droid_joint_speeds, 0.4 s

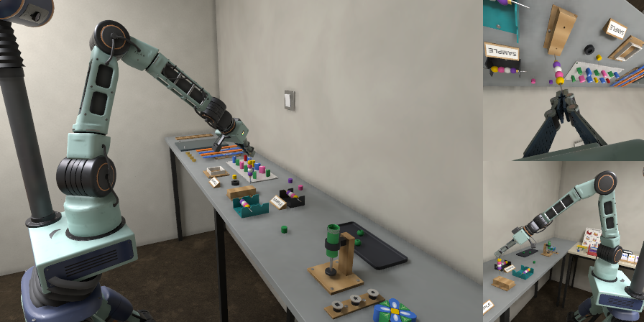R joints -42 20 -45 118 95 23 -98, 629 88 179, 70 23 -68, -31 95 0, 1. Torso joints 321. Base. Camera -106 -868 516, 56 77 -30, 80 -59 -3

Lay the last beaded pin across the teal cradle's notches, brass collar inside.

[0.04, -0.06, -0.03, -0.02, -0.28, 0.08, 0.48, 1.00, 0.000, 0.000, 0.000, 0.000]
